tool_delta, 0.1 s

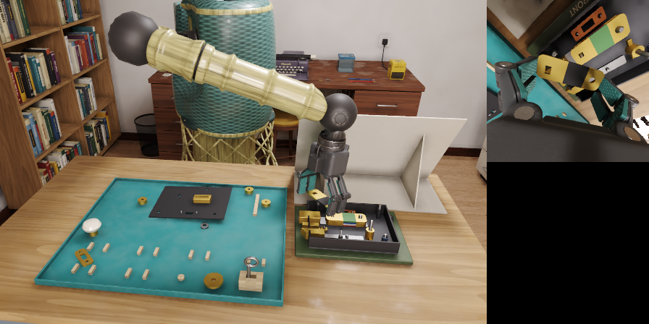R 189 551 815, -9 99 -5, 51 0 -86, 100. Base. Camera 641, 0 48 88, 100 0 0

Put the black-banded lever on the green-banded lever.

R511509498498502482490 B500500500
